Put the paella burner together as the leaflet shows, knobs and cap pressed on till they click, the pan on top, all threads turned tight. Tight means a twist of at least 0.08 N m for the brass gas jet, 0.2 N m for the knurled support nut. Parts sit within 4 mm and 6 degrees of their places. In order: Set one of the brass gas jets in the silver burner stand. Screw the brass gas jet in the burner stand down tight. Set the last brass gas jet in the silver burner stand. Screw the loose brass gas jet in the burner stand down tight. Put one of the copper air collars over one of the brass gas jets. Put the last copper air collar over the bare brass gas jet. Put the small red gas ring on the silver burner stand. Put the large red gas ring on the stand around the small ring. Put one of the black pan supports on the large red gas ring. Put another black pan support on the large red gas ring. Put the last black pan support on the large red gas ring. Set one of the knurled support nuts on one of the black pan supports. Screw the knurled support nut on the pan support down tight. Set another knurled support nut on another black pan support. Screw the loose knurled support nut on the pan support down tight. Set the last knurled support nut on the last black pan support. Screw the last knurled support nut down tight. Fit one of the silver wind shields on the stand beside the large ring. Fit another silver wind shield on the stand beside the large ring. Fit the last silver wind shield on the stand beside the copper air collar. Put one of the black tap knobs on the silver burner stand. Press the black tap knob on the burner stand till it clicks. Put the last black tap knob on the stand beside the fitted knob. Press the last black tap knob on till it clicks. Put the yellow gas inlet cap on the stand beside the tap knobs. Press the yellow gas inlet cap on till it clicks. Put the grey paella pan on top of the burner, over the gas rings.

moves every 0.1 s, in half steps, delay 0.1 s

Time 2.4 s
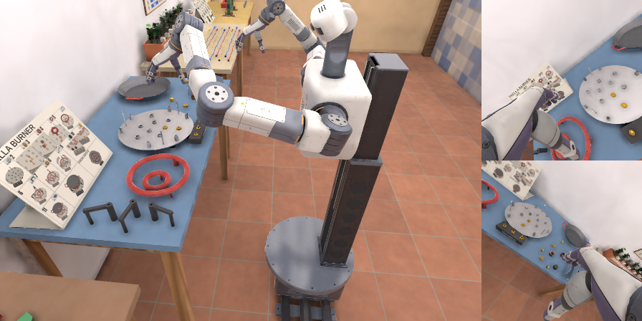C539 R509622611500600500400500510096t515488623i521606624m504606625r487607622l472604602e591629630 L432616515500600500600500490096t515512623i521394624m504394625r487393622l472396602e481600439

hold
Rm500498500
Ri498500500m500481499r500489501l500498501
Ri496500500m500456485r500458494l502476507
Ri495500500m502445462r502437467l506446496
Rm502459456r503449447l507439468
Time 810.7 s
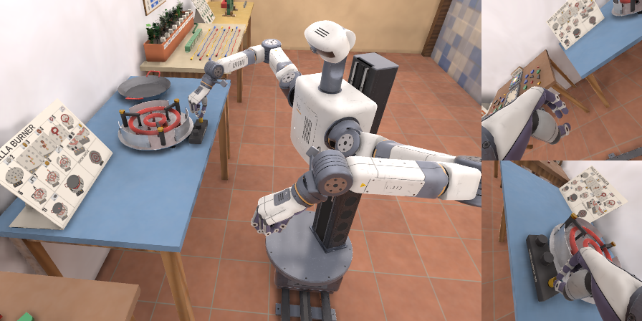C539 R448684570498600500422498437000t516538624i517552625m506544571r491540563l479539557e534630632 L519647371499600501600501497016t515469624i524438625m506438625r490460566l479461559e624608371

R498508499m500500497r499500497l500501498
R500502500m500500497r499501498
R500498500t499505499i500498499m500500497r500501498l500501498
Rt499503499i500499499
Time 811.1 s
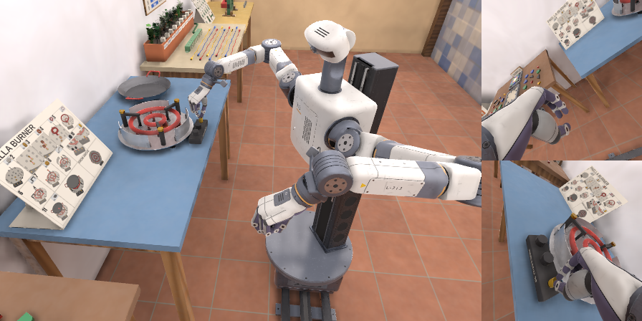C539 R448684570499600500423499437000t516539624i517552625m506544567r490541560l478540555e534630632 L518647371500600501600501497016t515469624i524438625m506438625r490460566l479461559e624608371

R498498499t500502500i500501500m500500501
Rt500501500r500500501l501500501
Rt499498500i499504501m500500508r500499507l501499506
R499496502
R500472500t500498501m500500505l500499504
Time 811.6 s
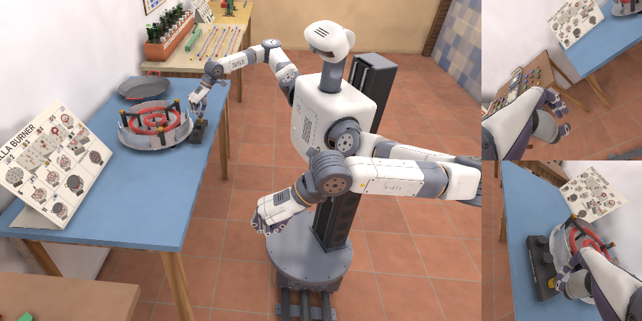C539 R448684569499600500423499437000t515538624i516555625m506544571r490540564l479540557e534630632 L518647371500600500600501497016t515469624i524438625m506438625r490460566l479461559e624608371

R500452500
R500464500
hold
hold
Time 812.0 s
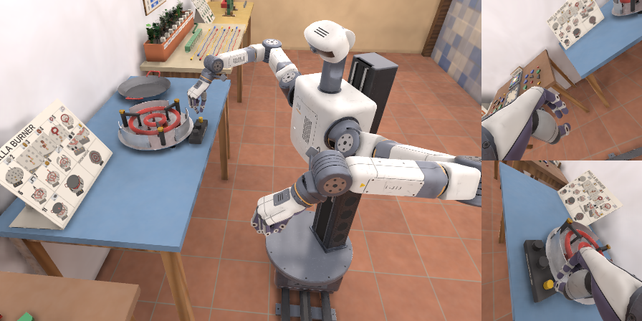C539 R448677569499600500423499437000t515537625i516556625m506544574r490540566l479539560e534630632 L518647371499600501600501497016t515469624i524438625m506438625r490460566l479461559e624608371

R500478500t500501499
R500456500
R500448500
R500458500
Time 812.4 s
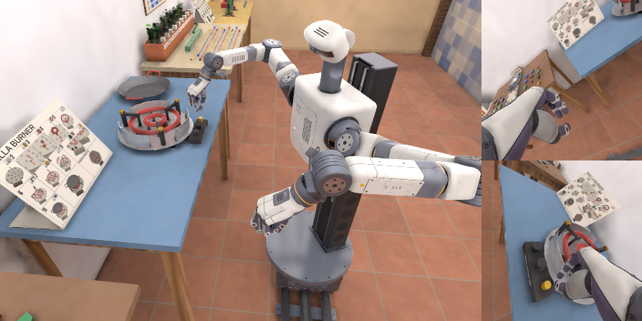C539 R448670570499600499422499437000t515538624i516556625m506544574r490540566l479539560e534630632 L518647371499600501600501497016t515469624i524438625m506438625r490460566l479461559e624608371

R500476500
R500490500
hold
hold
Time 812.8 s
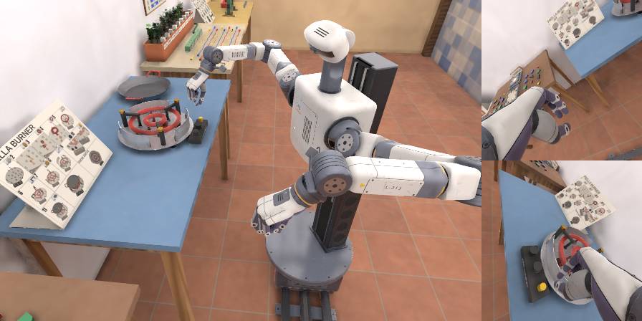C539 R448667570499600500423499437000t515538624i516556625m506544574r490540566l479539560e534631632 L518647371500600501600501497016t515469624i524438625m506438625r490460566l479461559e624608371

hold
Rt500498501i500503501m500500501
Rt499488503i499514503m499498510
Rt499473503i501524503m498512532
Rt500464501i504533501m498542547
Rt501465497i505529498m500555539
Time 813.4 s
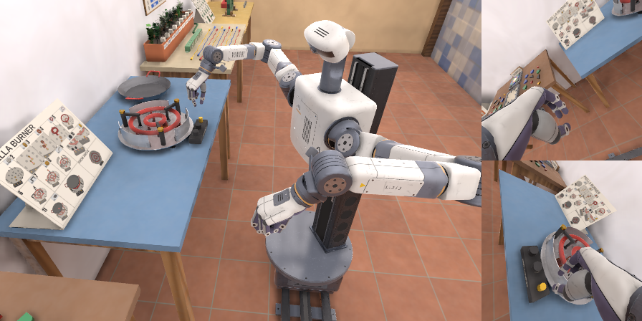C539 R448667570499600500423499437040t514513628i517581629m505555608r490540566l479539560e534631632 L518647371500600501600501497016t515469624i524438625m506438625r490460566l479461559e624608371

Rt501475495i506521497m502544517
Ri505514497m502523502
Rm501513499
hold
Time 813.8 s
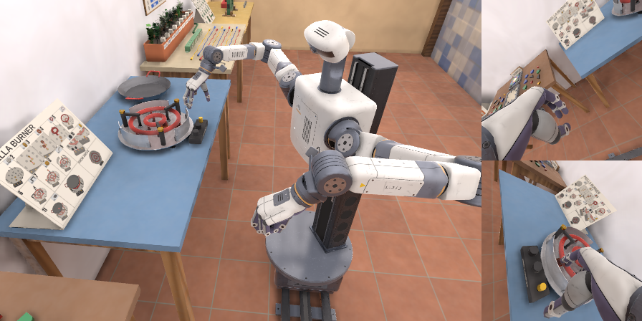C539 R448667570499600500423499437096t515489623i523603625m506602625r490540566l479539560e534631632 L518647371500600501600501497016t515469624i524438625m506438625r490460566l479461559e624608371

Rt500499500
hold
hold
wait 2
R488478516500506503500t500514501i500492500m500492500
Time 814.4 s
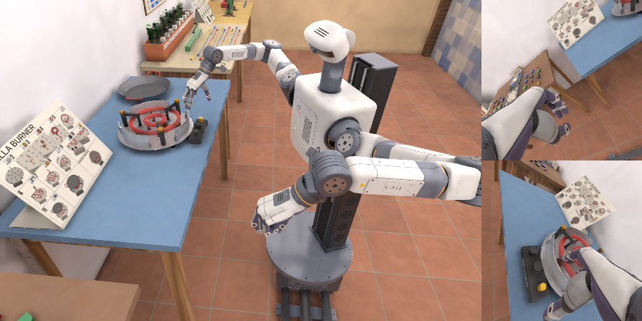C539 R448667570499600500422499437096t515488623i524604625m506606625r490540566l479539560e534631632 L518647371500600501600501497016t515469624i524438625m506438625r490460566l479461559e624608371

R475462536500514507500t500517501i500489500m500488500
R457474560499524512500t500516501i500489500m500488500
R443502578499532514500t500514500i500489500m500488500
R438520588499536517500t500514500i500488500m500488500
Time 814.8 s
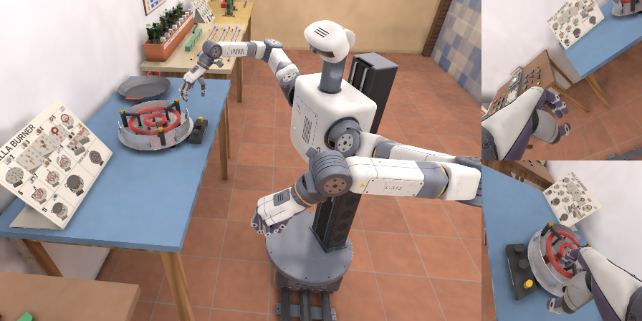C539 R440663580492600500414493449069t515507624i524590626m506592625r490540566l479539560e535630632 L518647371499600501600501497016t515469624i524438625m506438625r490460566l479461559e624608371

R437524590501538518500t500513500i500489500m500488500
R436524587501538518500t500511500i500489500m500488500
R437524586504536518500t500509500i500488500m500488500
R436526584505536516500t500508500i500488500m500488500
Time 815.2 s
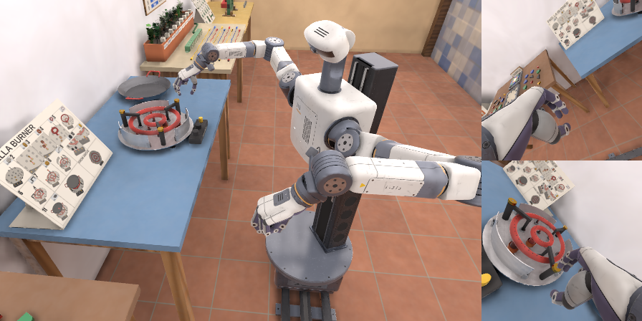C539 R427668599480598504405482473039t515522624i524575626m506576625r490540566l479539560e537628632 L518647371499600501600501497016t515469624i524438625m506438625r490460566l479461559e624608371

R437526583505536516500t500499500i500499500m500499500
R436526584507538518500t500504499i500497499m500497499r500500499l500500499
R438526581508538516500t500499500i500498500m500499500l501500500
R437526583508538516500t500506499i500494499m500495499l500500499
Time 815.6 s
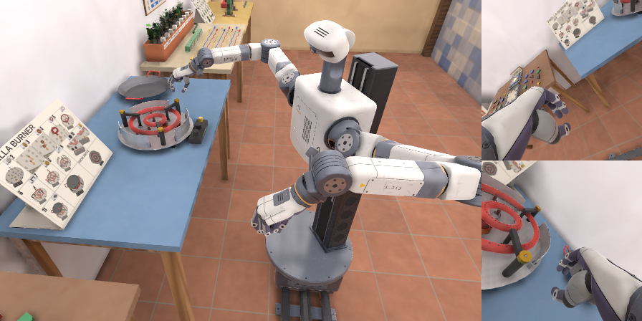C539 R413673619472595516404471500029t515525624i524568625m506570625r490540566l479539559e531631631 L518647371499600501600501497016t515469624i524438625m506438625r490460566l479461559e624608371

R435526582509538514500t501509498i499494499m500494499r500500497l500500497
R435526582509536514500t500499500i500499500m501500500r499500500l500500501
R435526579511538516500t500502500i500499500m500499500r499500500l501500500
R437526580512538514500t499495502i501503501m500502501r500500502l500500502
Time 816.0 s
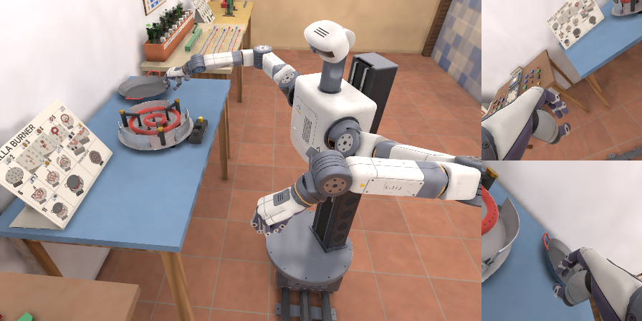C539 R402678634469591528409463519023t515528623i523565625m507568625r490540565l479539559e521639628 L518647371499600500600501497016t515469624i524438625m506438625r490460566l479461559e624608371

R437526576512536511500t500503500i500499500m500498500r500501500l500501500
R448530561510530510500t500508498i499496499m500495499r500501498l500500498
R463534542507522508500t500499500i500501500m500499500r500500501l500500501e455532470
R481524521505512504500i500502501m500500501l500500501e478514483
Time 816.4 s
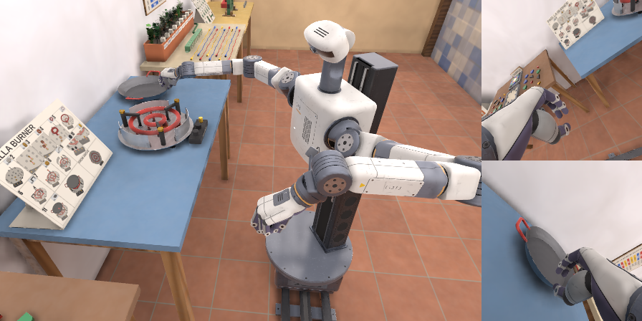C539 R392685648470587540418455535019t515531623i523565625m506565625r490540565l478539559e510648622 L518647371500600500600500497016t515469624i524438625m506438625r490460566l479461559e624608371

R492508507503504502500
hold
hold
hold
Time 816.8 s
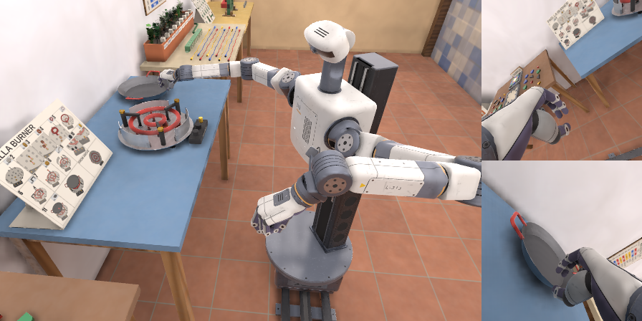C539 R391685649470586541418454536024t515527624i523566626m506566626r490540566l478539560e509648621 L518647371499600501600501497016t515469624i524438625m506438625r490460566l479461559e624608371

R494520508
R488538516
R485544519
R488534516
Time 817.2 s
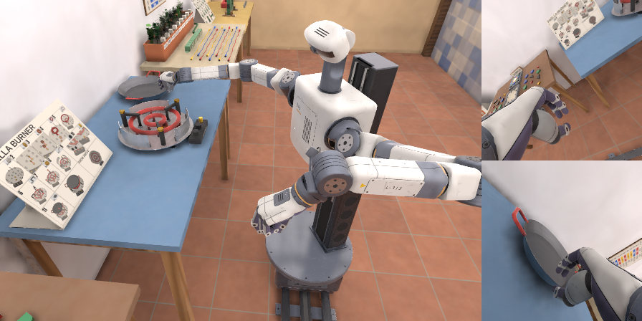C539 R389692652470586541418455536024t515527624i523566626m506566626r490540566l478539560e506651619 L518647371500600500600500497016t515469624i524438625m506438625r490460566l479461559e624608371

R494518508500498500500
hold
R500500500
hold
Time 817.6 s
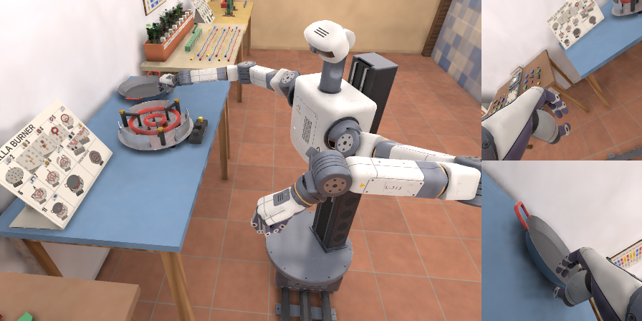C539 R388693652470586541418455535024t515527624i523566626m506566626r490540566l478539560e505652619 L518647371499600501600501497016t515469624i524438625m506438625r490460566l479461559e624608371

hold
Rt500505501i500494500m500494500
Rt500505501
Rt500505500i500493500m500494500
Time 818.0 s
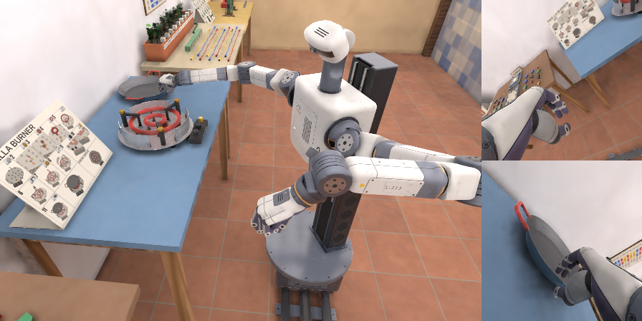C539 R388693652470586541418455535017t515530625i523562626m506562626r490540566l478539560e505652619 L518647371500600501600501497016t515469624i524438625m506438625r490460566l479461559e624608371

Rt500507499i500493499m500494499
Rt500506499i500493499m500494499
Rt500505500i500494500m500495500
Rt500504500i500495500m500496500
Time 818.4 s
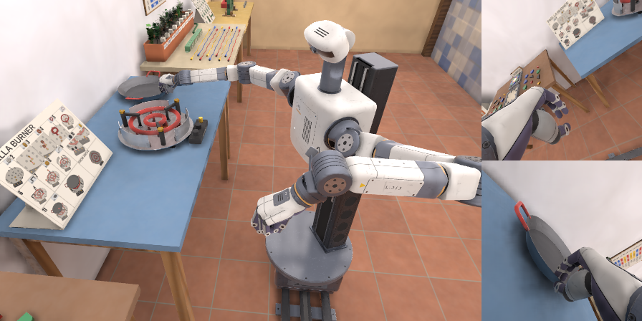C539 R388693652470586541418455535003t515537624i524555626m506555625r490540566l478539560e505652619 L518647371500600501600501497016t515469624i524438625m506438625r490460566l479461559e624608371

Rt500504500i500501500m500495500
Rt500501500i500497499m500499500
Rt501509497i499493498m499497498r500500498l501500499
Rt502516493i498489496m499494496r500500497l501500497
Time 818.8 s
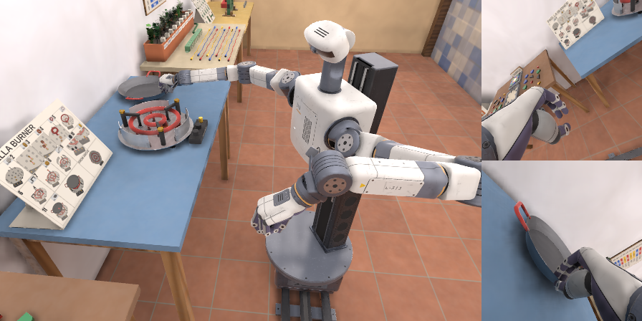C539 R388693652470586541418454535000t515539624i525554626m506553625r490540565l479539559e505652619 L518647371500600501600501497016t515469624i524438625m506438625r490460566l479461559e624608371

Rt502521491i497488495m499491495
Rr500500497l501500497
R504500501i496488495r500500497
R518500506500494500500r500500497l500500498
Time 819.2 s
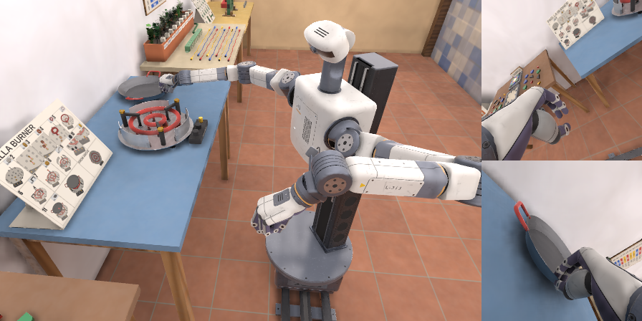C539 R388693652470586541418454535000t516539624i524553626m506552624r490540562l479540556e506652619 L518647371500600501600500497016t515469624i524438625m506438625r490460566l479461559e624608371

R536500512500486500500r500500497l500500498
R551500519500482500500
R559500518500480500500r500501497l500501498
R563500516500482497500
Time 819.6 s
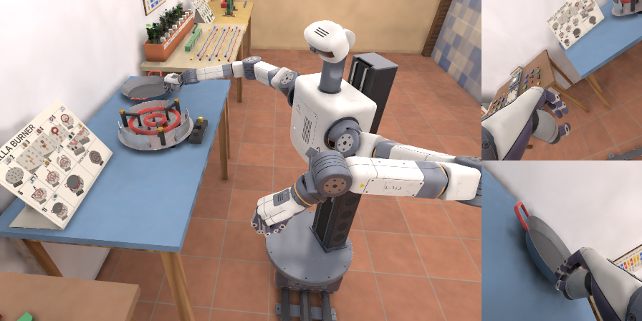C539 R398693655464586537415454524000t515539624i523553626m506552624r490540559l479540553e516646625 L518647371499600501600501497016t515469624i524438625m506438625r490460566l479461559e624608371

R565500514500484497500
R566500510498486499500r500501498l500501498
R567500508500488500500
R565500504500490500500
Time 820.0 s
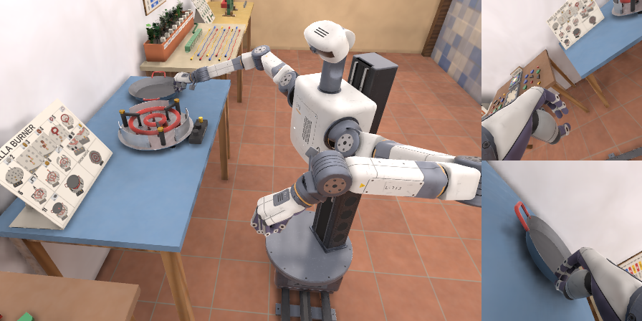C539 R411693657461586534413454516000t515539624i523553626m506552624r490541556l478541551e527635630 L518647371499600501600501497016t515469624i524438625m506438625r490460566l479461559e624608371

R563500503498492499500r499502499
R563500500
R565500497500498500500
R565500494
